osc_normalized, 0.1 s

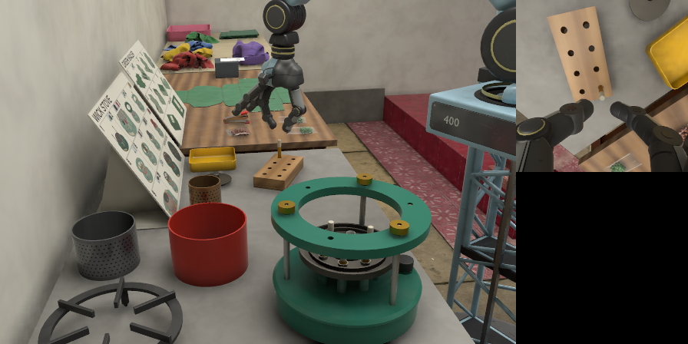R 260 -533 133, 3 -5 -100, 39 -92 6, 21, tips 0 -23 176, 30 124 157, 0 21 178, -30 123 159. Base. Camera 967 553 540, -46 -79 -39, -86 51 -3

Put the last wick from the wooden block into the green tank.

[0.000, -0.008, -0.032, 0.000, 0.000, 0.000, 0.73, 0.000, 0.000, 0.000, 0.000, 0.000, 0.000, 0.000, 0.000, 0.000, 0.000, 0.000, 0.000, 0.000, 0.000, 0.000]
